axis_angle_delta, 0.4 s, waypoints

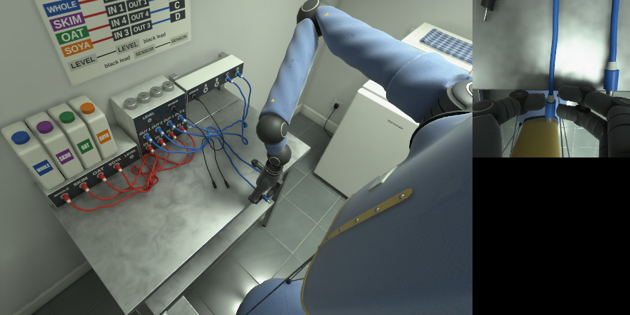R 413 -168 -2, 3 0 -100, -18 -98 0, 15, tips 0 -19 156, 15 19 156, -15 18 158. Base. Camera 244 391 898, 31 -55 -77, -80 -59 10

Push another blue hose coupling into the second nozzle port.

position: 0.0 0.1 -0.2; rotation: 0.92 0.39 0.03 0.4; gripper: 0.0; thumb: 0.0 0.9 -0.3; index: 0.0 -0.7 0.0; middle: 0.0 -0.9 -0.3
base: 0.0 0.0 0.0
